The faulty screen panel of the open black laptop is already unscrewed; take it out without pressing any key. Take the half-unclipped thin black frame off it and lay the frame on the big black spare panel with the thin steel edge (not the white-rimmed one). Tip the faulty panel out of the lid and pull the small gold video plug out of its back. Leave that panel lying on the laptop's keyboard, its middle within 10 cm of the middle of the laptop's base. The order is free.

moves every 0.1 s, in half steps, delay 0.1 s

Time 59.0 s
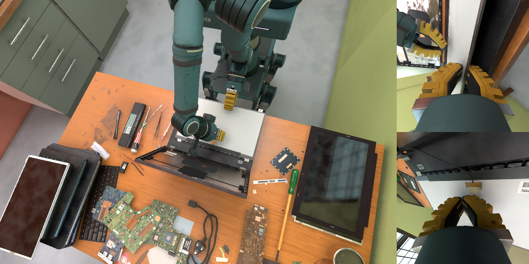C570 R491691309545589504417541537000e483586364 L502693339473551418516586548002e511588351

R500500500
R500500506499496499500
R502500510499492499500
R502502513499490499500
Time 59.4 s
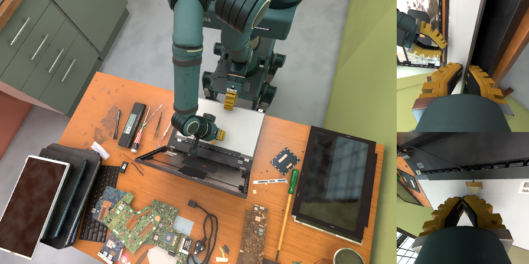C570 R491691311546589505416542534000e482586364 L502693339473551418516586548002e511588351

R503502514499490496500
R502504510
R501508504
R503508500
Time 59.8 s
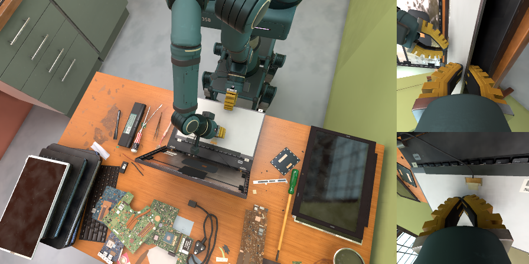C570 R491693312547588506415543531000e481586364 L502693339473551418516586548002e511588351

R500506497
R499504496
R497502494
R498502493
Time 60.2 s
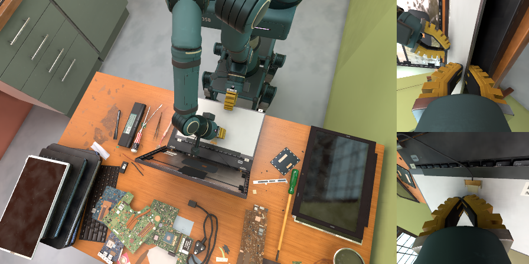C570 R491693311547588506415543531000e481587363 L502693339473551418516586548002e511588351

R498502493
R497502494
R497502494
R496502493
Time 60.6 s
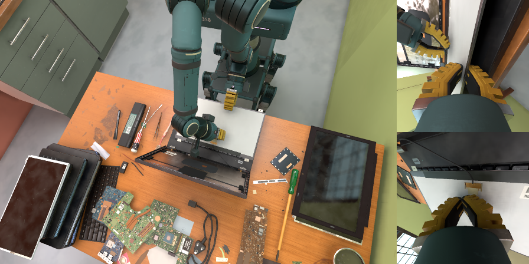C570 R491693310547588506415543531000e481588363 L502693339473551418516586548002e511588351

R496502493
hold
R497502494
hold
hold
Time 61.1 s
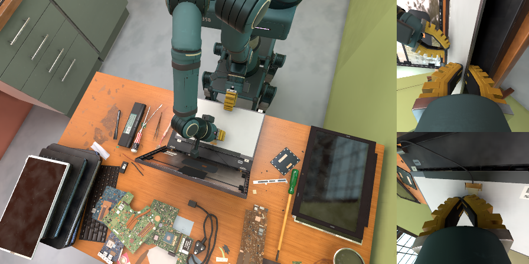C570 R491693310547588506415543531000e481589363 L502693338473550418516586548002e511589351

R497502494499498501500
R497500494
hold
R496498493
hold
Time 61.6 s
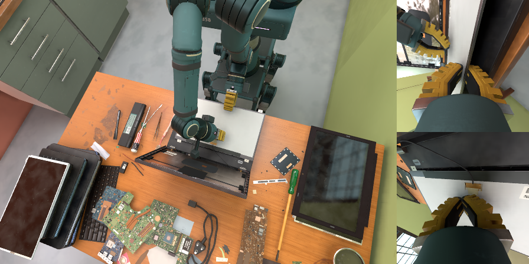C570 R491693310547588507415543530000e481589363 L502693338473550418516586548002e511589351

R496496493
R497494492
R496494490
R497496497
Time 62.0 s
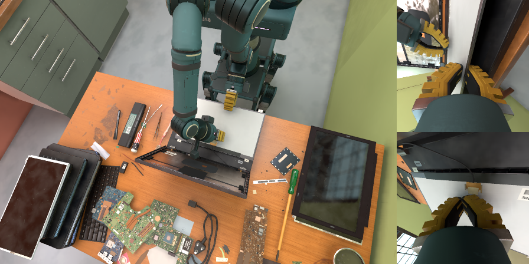C570 R490693309547588506415543530000e481589363 L502693339473551418516586548002e511588351

R499494499
R500494497
R501494499
R500496500
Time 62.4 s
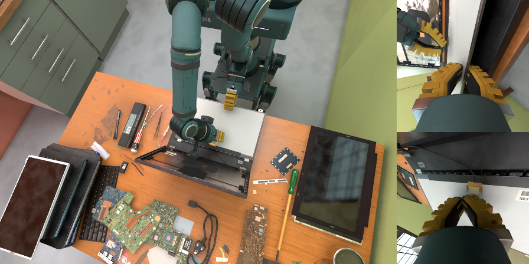C570 R490691308547588506415543530000e481588363 L502693339473551418516586548002e511588351

hold
hold
R500494500 L501500501
R500484500 L501500504503500500500
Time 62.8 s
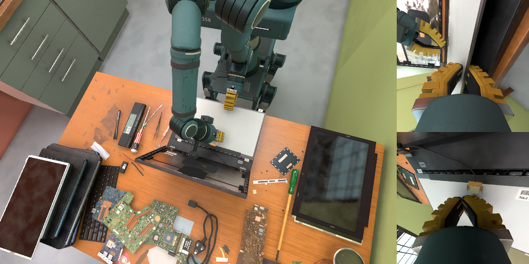C570 R490691308547588506415543530000e481588363 L502693339473551418516586548002e511588351

R499470501 L501500504504500499500
R496462504500500500510 L502500507504502499500
R483460514500500500508 L503500511
R471462524500500500512 L502502516
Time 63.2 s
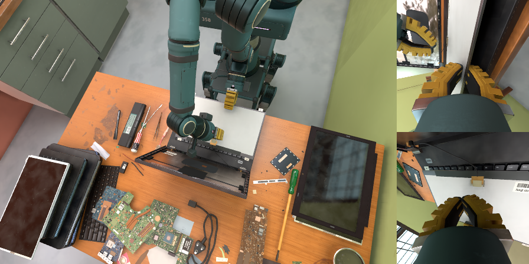C570 R489684309547588506415543530000e481581365 L502693340473552419517585549003e511588351

R458462535 L500504523500500500500
R453462540500500500514 L500504528497500500500
R448464542 L502504530496500501500
R448464542501500499519 L502504530496500501500
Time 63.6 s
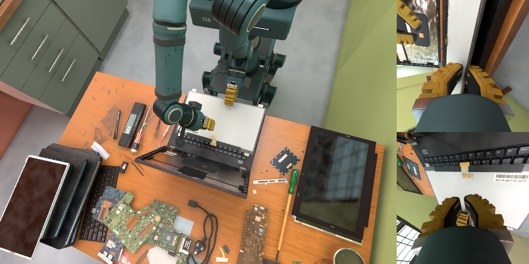C570 R479675317546588505415543530019e475570369 L503694346473550418516587547003e508592352

R448462542 L502510521494500503500
R451462542500500500504 L500514511492500503500
R453464540 L499518504492500503500
R457470536 L500518503492502503500
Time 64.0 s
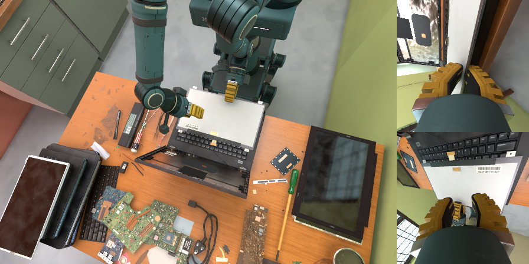C570 R468667326547588505415543530034e469561374 L503697349472544415514590542003e505600353

R468478527 L501516501493502502500
R480484517 L500512500496502501500
R492492506 L500508500499500501500
L500506500499500501510
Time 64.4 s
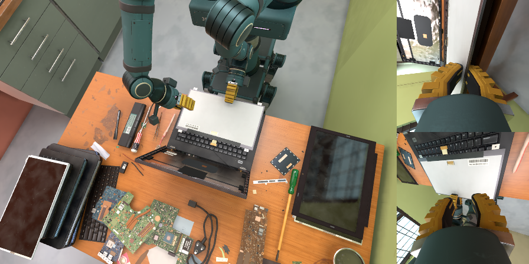C570 R463664330547588505415543530034e467557377 L503699349471540413512592538003e504605354

L500502500500500500509
hold
R500500500 L500500500
hold
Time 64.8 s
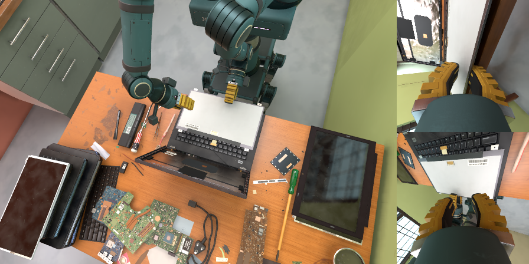C570 R463664330547588505415543530034e467558377 L503700349471539413512592537017e504606354

hold
hold
hold
L502500507501500499500
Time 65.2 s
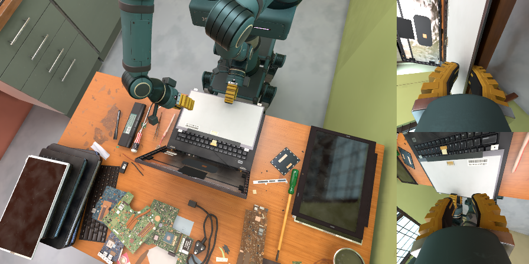C570 R463664330547588505415543530034e467558377 L503700349471540413513592538017e504606354

L506500514504500499500
L507500521507500498500
L509500525508500497500
L509500528517500494500e499480501
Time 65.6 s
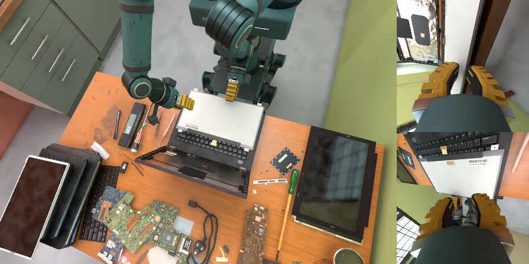C570 R463664330547588506415543530034e467558377 L504700353471544415514590542017e504606354

L509498525525500491505
L513484515534500488500
L517466505537500488510
L520450497537500488500
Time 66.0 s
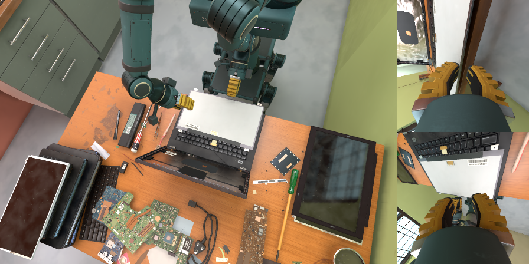C570 R463664330547588506415543530034e467558377 L507696357475563427520577560022e509592351

L521442495538500487510
L523442494535500487500
L521444493534500488500
L515456496528500491500
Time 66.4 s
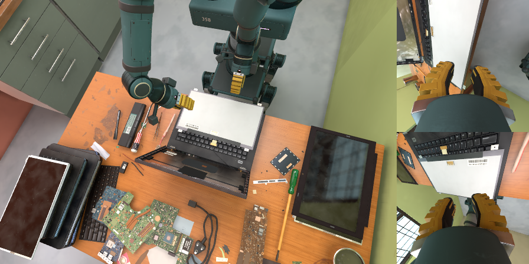C570 R463664330547588506415543530034e467558377 L512683355482584448526555579034e525565352

L511472497518500493500
L504488499
L500496497503500500500
hold
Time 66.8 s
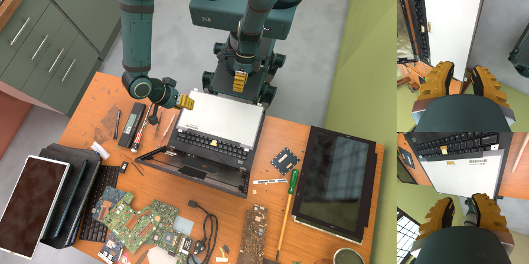C570 R463664330547588506415543530034e467558377 L513680355484587453528550582034e531557354

L500500500
hold
hold
hold
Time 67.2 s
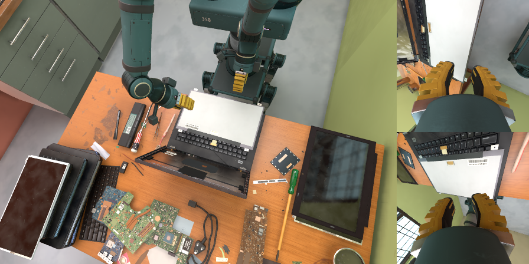C570 R463664330547588505415543530034e467558377 L513680355484587453528550582034e531557354

hold
hold
hold
hold
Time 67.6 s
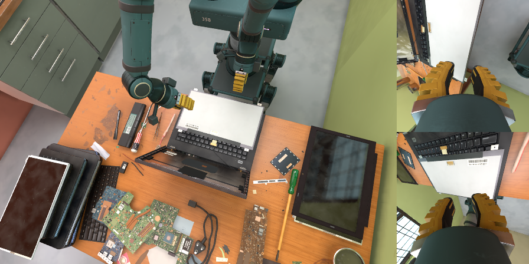C570 R463664330547588505415543530034e467558377 L513680355484587453528550582034e531557354

hold
hold
hold
hold
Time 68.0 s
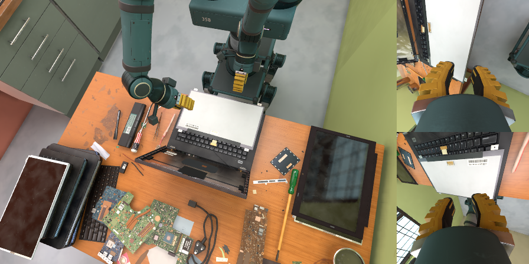C570 R463664330547588505415543530034e467558377 L513680355484587453528550582034e531557354

done
